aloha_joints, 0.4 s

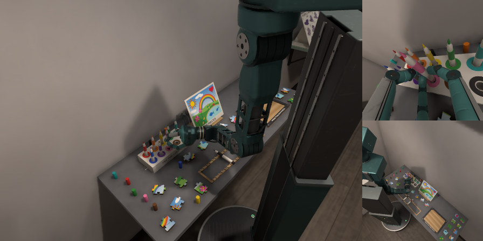R joints 67 -6 70 101 -82 37, 398 -196 103, 87 -12 -49, -49 -43 -76, 13, tips 0 -14 151, 16 10 152, -10 6 151. Torso joints 817. Base. Camera 204 564 873, 12 -76 -64, -99 -11 -7
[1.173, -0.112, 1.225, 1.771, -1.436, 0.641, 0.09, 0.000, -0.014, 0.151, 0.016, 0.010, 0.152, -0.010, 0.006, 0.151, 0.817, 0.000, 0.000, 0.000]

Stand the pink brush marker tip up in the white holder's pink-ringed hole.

[1.169, -0.083, 1.135, 1.768, -1.437, 0.590, 0.00, 0.001, -0.008, 0.148, 0.001, -0.002, 0.144, -0.003, 0.008, 0.148, 0.817, 0.000, 0.000, 0.000]
